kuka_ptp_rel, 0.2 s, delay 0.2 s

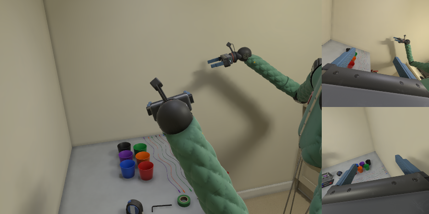R joints 0 60 23 131 -110 51 6, 666 -458 534, 89 39 -25, 41 -91 2, 110. L joints 13 52 19 126 -67 63 -12, 607 368 579, 46 -88 -13, -84 -47 25, 110. Torso joints 811. Camera 308 1054 845, 40 -84 -36, -91 -42 -4

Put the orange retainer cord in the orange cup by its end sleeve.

R: PTP_REL {A1 -0.24, A2 -0.07, A3 0.15, A4 0.00, A5 0.05, A6 -0.08, A7 -0.16}
L: PTP_REL {A1 -0.12, A2 -0.04, A3 -0.01, A4 0.10, A5 -0.07, A6 -0.07, A7 -0.02}
SET_torso({t1 18.3})
